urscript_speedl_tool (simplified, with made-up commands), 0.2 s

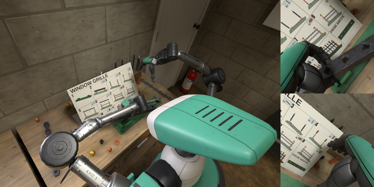R 109 520 659, 0 100 0, -72 0 70, 96, tips 15 -12 123, 21 106 124, 4 106 125, -13 107 122, -28 104 102. L 49 674 500, 2 100 -3, 40 -3 -91, 24, tips 16 -30 124, 23 -68 125, 8 -68 125, -10 -42 56, -19 -35 59. Base. Camera 815, 11 71 69, 99 -15 0

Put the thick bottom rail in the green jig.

right: speedl(in_tool([0.000, 0.000, 0.000, 0.00, 0.00, 0.00]), a=5)
right: rq_move(0)
right: set_thumb([0.000, 0.000, 0.000])
right: set_index([0.000, 0.000, 0.000])
right: set_middle([0.000, 0.000, 0.000])
right: set_ring([0.000, 0.000, 0.000])
right: set_little([0.000, 0.000, 0.000])
left: speedl(in_tool([0.200, -0.101, 0.088, -0.03, 0.00, -0.58]), a=5)
left: rq_move(232)
left: set_thumb([0.000, 0.000, 0.000])
left: set_index([0.000, 0.000, 0.000])
left: set_middle([0.000, 0.000, 0.000])
left: set_ring([0.000, 0.000, 0.000])
left: set_little([0.000, 0.000, 0.000])
set_base([0.000, 0.000, 0.00])
